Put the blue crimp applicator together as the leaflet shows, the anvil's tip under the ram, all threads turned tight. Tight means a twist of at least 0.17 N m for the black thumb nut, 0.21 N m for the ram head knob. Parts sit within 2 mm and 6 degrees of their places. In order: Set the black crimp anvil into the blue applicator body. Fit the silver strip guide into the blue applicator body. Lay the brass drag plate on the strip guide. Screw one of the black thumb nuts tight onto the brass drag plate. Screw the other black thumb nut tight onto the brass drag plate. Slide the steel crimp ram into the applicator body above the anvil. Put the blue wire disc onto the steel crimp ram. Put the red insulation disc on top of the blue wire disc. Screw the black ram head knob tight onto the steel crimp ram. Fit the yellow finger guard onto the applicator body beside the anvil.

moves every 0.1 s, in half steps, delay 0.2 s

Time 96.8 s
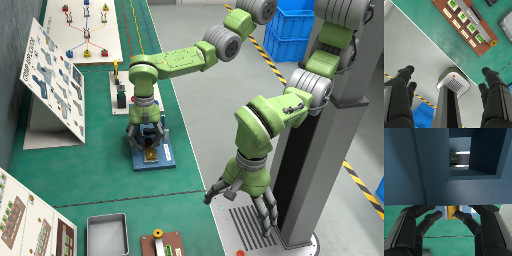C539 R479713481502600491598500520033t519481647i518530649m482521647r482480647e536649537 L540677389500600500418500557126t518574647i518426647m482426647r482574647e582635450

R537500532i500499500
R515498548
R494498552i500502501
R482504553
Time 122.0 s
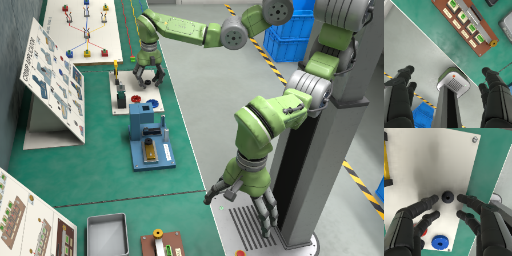C539 R474720582500600500593500537035t519475646i518525646m482525646r482475647e550655571 L540677389500600500418500557126t518574647i518426647m482426647r482574647e582636450

hold
hold
Rt500504500i500495500m500495500r500506500
R502500500t500510500i500490500m500490500r500510500
Rt500503500i500495499m500495499r500505499
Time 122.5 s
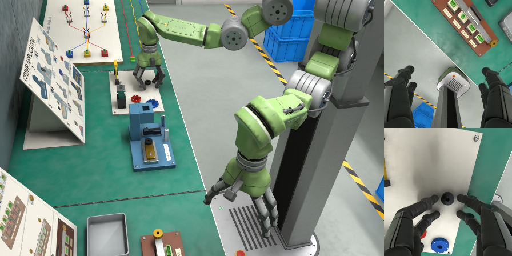C539 R474720582500600500593500537035t519475646i518525646m482525646r482475647e550656571 L540677389500600500418500557126t518574647i518426647m482426647r482574647e582636450

Rt500511496i500483494m500483494r500518493
Rt500520491i500470486m500471486r500530485
Rt500527486i500464480m500465480r500535479
Rt500526487i500466481m500476485r500524485
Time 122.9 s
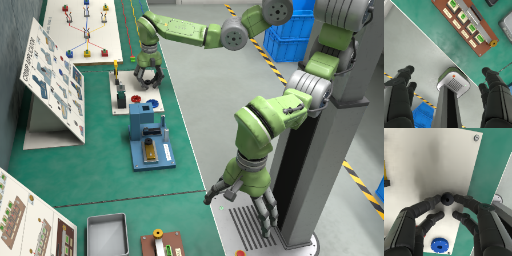C539 R474721582500600500593500537020t519481645i518517645m482512643r482489643e550656571 L540677389500600500418500557126t518574647i518426647m482426647r482574647e582636450

Rt500527487i500465481m500476486r500523486
hold
hold
R500490498t500525488
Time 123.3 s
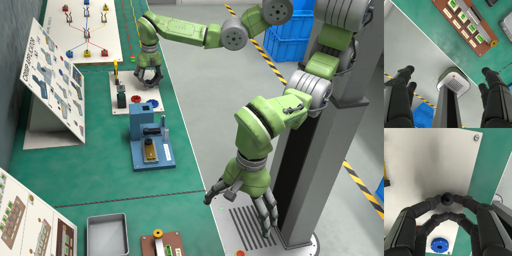C539 R474721582500600500593500537018t519483645i518516645m482505641r482496641e550656571 L540677389500600500418500557126t518574647i518426647m482426647r482574647e582636450

R501474496t500524489i500465481m500478487r500522487
R502460480500496500500
R505452454500494500500t500523489i500466482m500479488r500521488
R506448426500490500500t500522490i500467483m500480489r500520489
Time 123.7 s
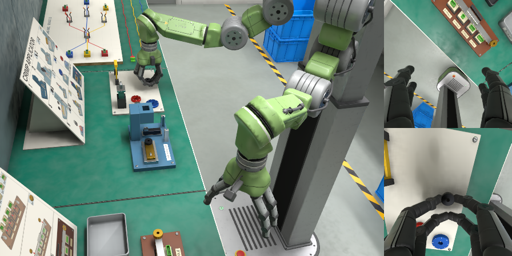C539 R474717581500600500593500537018t519483645i518517645m482505641r482495641e550655571 L540677389501600500418500557126t518574647i518426647m482426647r482574647e582636450

R506444405500488500500i500468484m500481489r500519489
R506444393500484500500t499521490i500469484r500518489
R508444385498484498500i500470485m500482490r500518490
R508448385498482498500t500520491r500517491
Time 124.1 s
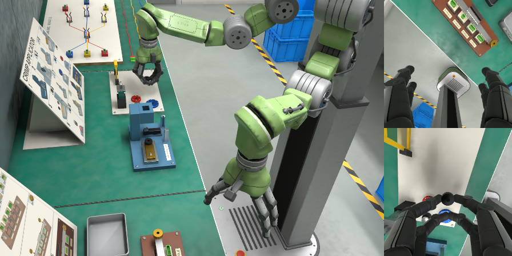C539 R475706565499600500590501544018t519483645i518517645m482506642r482495641e552653568 L540677389501600500418500557126t518574647i518426647m482426647r482574647e582636450

R508450383498480500500
R511452382498480500500i500471486m500483491
R511454382498480500500
R513458380498480500500
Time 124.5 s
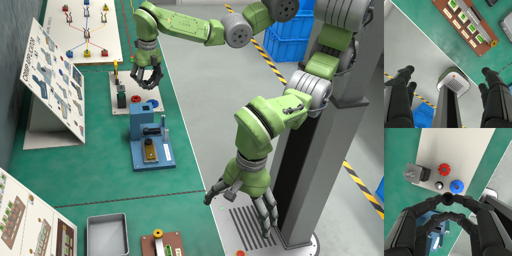C539 R476696541499600500583500556018t519483645i518517645m482506642r482495642e549649562 L540677389501600500418500557126t518574647i518426647m482426647r482574647e582636450

R513464378498478500500
R515472379498478500500
R518482377498480500500
R522496378498480500500
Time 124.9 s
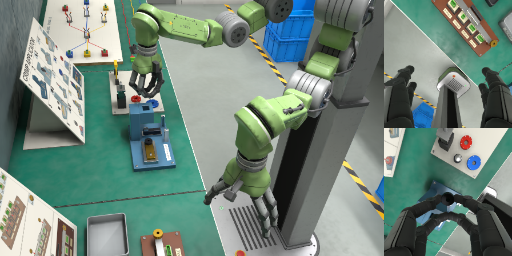C539 R478688515499600500573500568018t519483645i518517645m482506642r482495642e544644553 L540677389501600500418500557126t518574647i518426647m482426647r482574647e582636450

R523514382498482500500
R525538391498482500500t499519491m500484491r500516491
R529562402496484499500
R530576420496486501500
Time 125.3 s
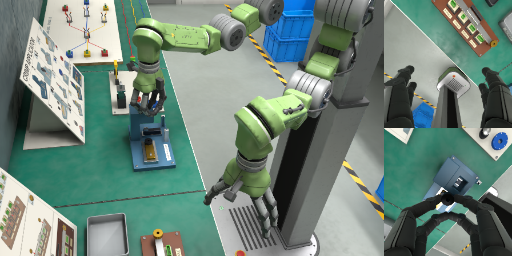C539 R482689490500600501563499577018t519483645i518517645m482506642r482495642e539641541 L540677389501600500418500557126t518574647i518426647m482426647r482574647e582636450

R523578443496490501500
R517568465498492502500
R512554482
R507534493
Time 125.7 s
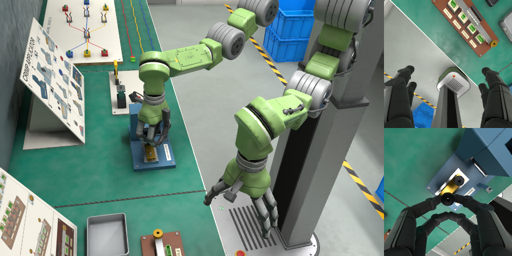C539 R487704474501600501556499583018t518483645i518517645m482506642r482495642e538644531 L540677389500600500418500557126t518574647i518426647m482426647r482574647e582636450

R504516499
hold
hold
hold
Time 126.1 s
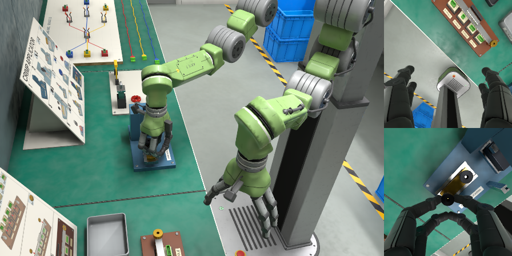C539 R488710472500600500555500584018t518483645i518517645m482506642r482495642e539646530 L540677389500600500418500557126t518574647i518426647m482426647r482574647e582636450

R499500504
R499502506
R499506506
R499508506
R499508504
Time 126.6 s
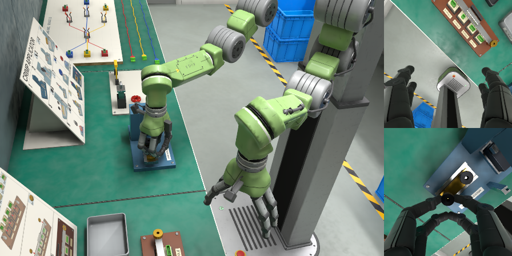C539 R488711472500600500555500584018t518483645i518517645m482506642r482495642e539646530 L540677389500600500418500557126t518574647i518426647m482426647r482574647e582636450

R502508502
R502506502
R502504502
hold
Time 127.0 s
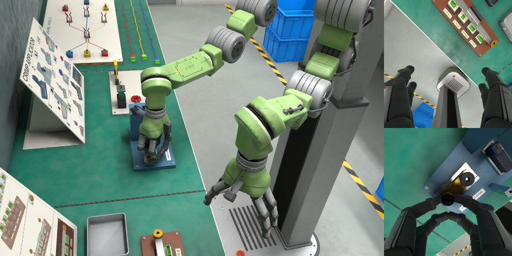C539 R487713472500600500555500584018t518483645i518517645m482506642r482495642e539647530 L540677389500600500418500557126t518574647i518426647m482426647r482574647e582636450

hold
R498500498500542500500t501520491i499472487m500483491
R493500493500584500500
R491500492500604500500i499472487
R489498496500604500500i499472486
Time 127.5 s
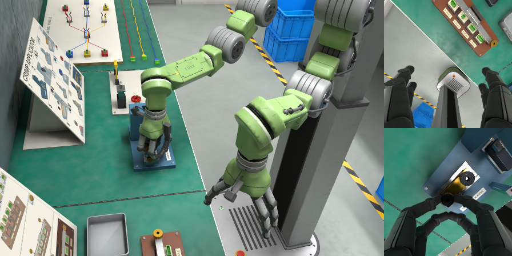C539 R487713472500600500563500578018t518483645i518517645m482506642r482495642e538647530 L540677389500600500418500557126t518574647i518426647m482426647r482574647e582636450

R488500500500604500500i499472486
R487500502498598500500i499472487
R493498503498562500500i499472487
R499498504500526500500i499472487
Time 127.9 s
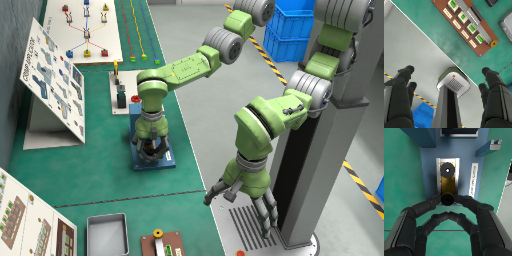C539 R484713470500600500599500514018t519483645i518517646m482506642r482495642e536646528 L540677389500600500418500557126t518574647i518426647m482426647r482574647e582636450

Ri499472487
Ri499472487
Rt500515494i499478491m500487494r500512494
Rt500505498i500492497m500496498r500504498
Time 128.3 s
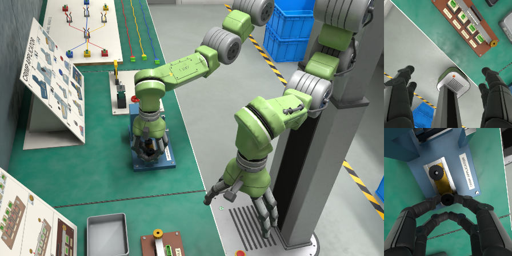C539 R483713470500600500599500485018t519483645i518517646m482506642r482495642e535646528 L540677389500600500418500557126t518574647i518426647m482426647r482574647e582636450

Rt500499500i500501500m500501500r500499500
Rt500499500m500501500r500499500
R502500502t500499500i500502500m500501500r500499500
hold
R500498502
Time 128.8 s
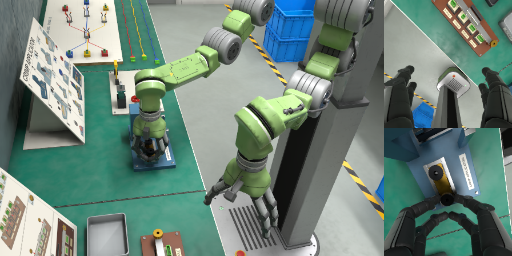C539 R483713470500600500599500486022t519480646i518518646m482508643r482493642e535646528 L540677389500600500418500557126t518574647i518426647m482426647r482574647e582636450

R485496503
R473496501500498502500i500499500
R479496484500496502500t500501500
R495496464t500503499i500491498
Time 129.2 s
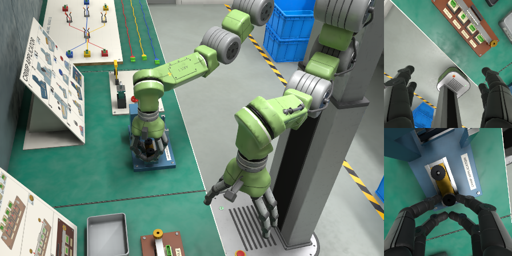C539 R482713471500600500599500486028t519480646i518524647m482508643r482493642e535646527 L540677389500600500418500557126t518574647i518426647m482426647r482574647e582636450

R521496467i500487497
R545498486498498500500i500490498
R546500517498496500500t500499501i500499500m500507502r500492502
R529498542t500498501i500503501m500509503r500490503
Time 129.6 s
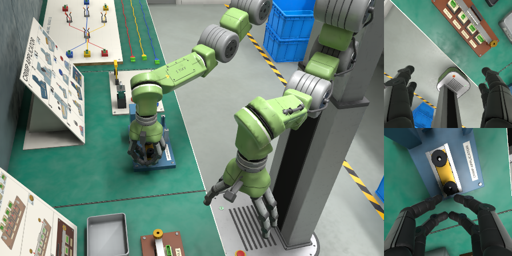C539 R483713465500600500599500487019t519482645i518518645m482508643r482493642e532642523 L540677389501600500418500557126t518574647i518426647m482426647r482574647e582636450

R512500555500498500500t500498501m500509503r500490503
R502506564i500503501
R481504545503500496500t502512498
R458498516500498498500t501510497
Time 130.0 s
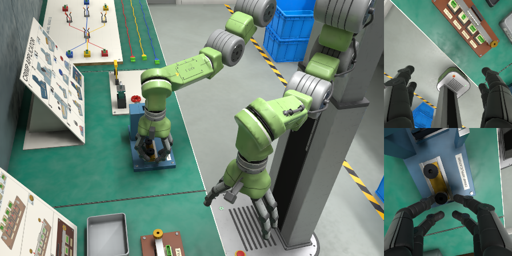C539 R487713472499600499600501490032t517471648i518519646m482516646r482484645e538649529 L540677389501600501418500557126t518574647i518426647m482426647r482574647e582636450

R460498484t500502499m500501500
R477500461500498500500t500499500m500502500r500498501
R493498450502498502500m500501500
R502494447499498504500
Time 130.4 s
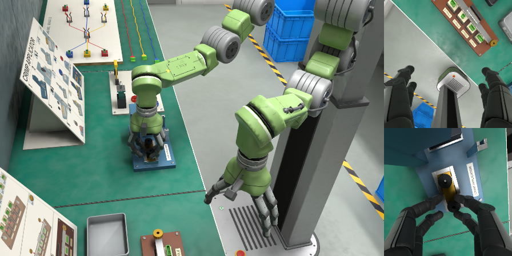C539 R481713474501600500600499491025t519482645i518523647m482518646r482482646e534647530 L540677389500600500418500557126t518574647i518426647m482426647r482574647e582636450

R525496466500498502500i500488497
R546498493498498500500
R544498523498496500500i500498500
R526496544t500499500i500501500
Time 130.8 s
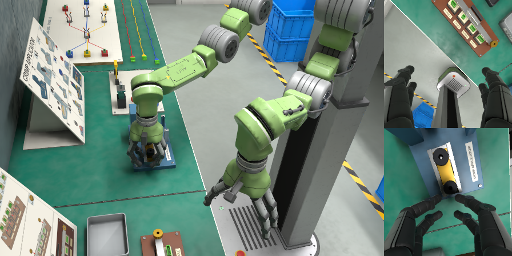C539 R483713464500600501600500493023t519481646i518520646m482519646r482481646e533642523 L540677389501600500418500557126t518574647i518426647m482426647r482574647e582636450

R510500553500498500500r500499500
R501506559i500501500
R480504541500500498500t501512498
R459498514500498500500t501510498
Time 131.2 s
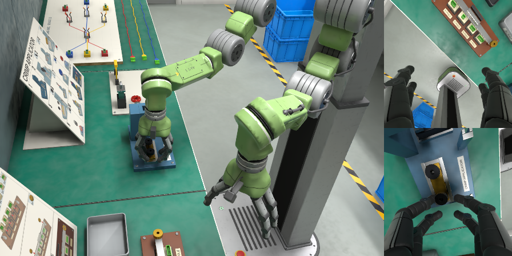C539 R487713472499600499600501496033t518471648i518520646m482519646r482480646e538649529 L540677389501600500418500557126t518574647i518426647m482426647r482574647e582636450

R461496482t500502500m500501501
R479500461502498500500t500499500
R495500450
R506494448498498502500i500493499
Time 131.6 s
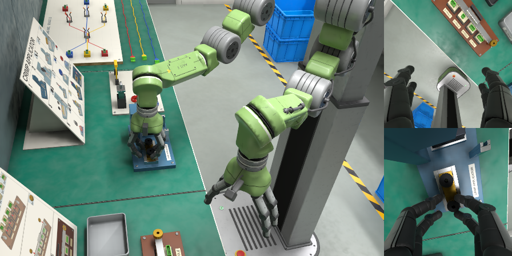C539 R481713473500600500600500497025t519482646i518523647m482520647r482480646e535647530 L540677389500600500418500557126t518574647i518426647m482426647r482574647e582636450

R527496466498498502500t500499500i500488498
R548498495
R543498522500498500500i500499500
R524498545500496500500
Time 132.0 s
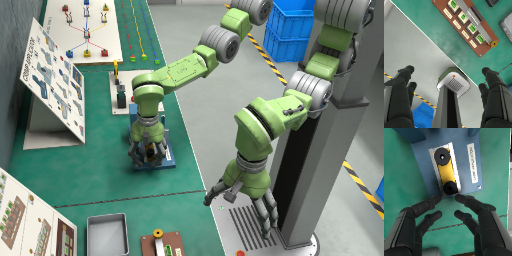C539 R484713464500600500600500498024t519480646i518520646m482520647r482480646e533643523 L540677389501600500418500557126t518574647i518426647m482426647r482574647e582636450

R506500554t500501500
R497506558
R478504539500500498500t501512498
R457498512500498500500t501510498
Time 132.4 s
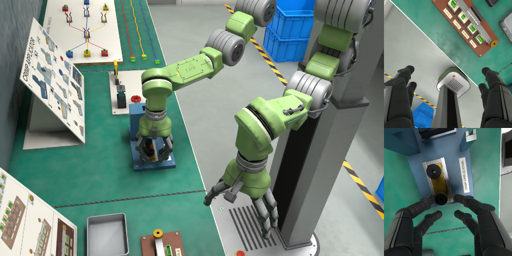C539 R487713472499600500600501501033t518471648i518520647m482520647r482480646e539649530 L540677389501600500418500557126t518574647i518426647m482426647r482574647e582636450

R461496480500498500500t500502500
R481500460500498500500t500499500
R499498451500498500500
R508494449t500498500
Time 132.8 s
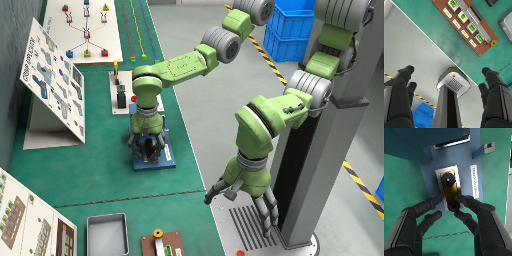C539 R481713473500600500600500502026t519482646i518524647m482520647r482480646e535647529 L540677389500600500418500557126t518574647i518426647m482426647r482574647e582636450

R528496469500498502500i500488497
R547500497i500493498
R542498524498496502500i500498500
R524498545i500501500
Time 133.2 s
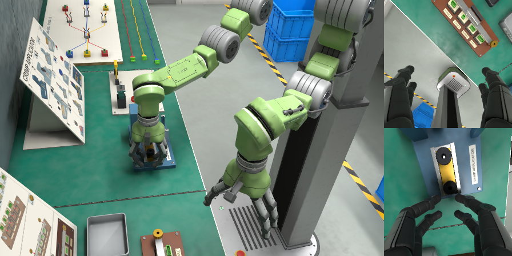C539 R484713464500600500600500503024t518480646i518520646m482520647r482480646e533643523 L540677389501600500418500557126t518574647i518426647m482426647r482574647e582636450

R504498554500498500500i500502501
R493506558503500496500t501507498
R474504538501500496500t502513497
R457500510500498500500t501510498
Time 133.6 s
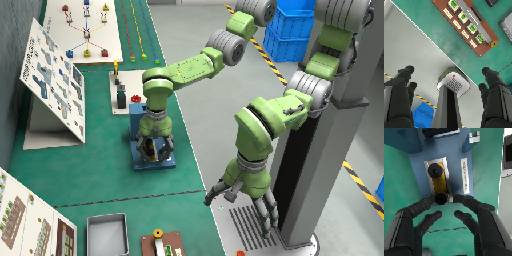C539 R487712472498600499600502506034t518471648i518520646m482520647r482480646e539649530 L540677389500600500418500557126t518574647i518426647m482426647r482574647e582636450

R463496479t500502500
R483498460502498500500t500498501
R501498451
R512494449498498502500i500492498
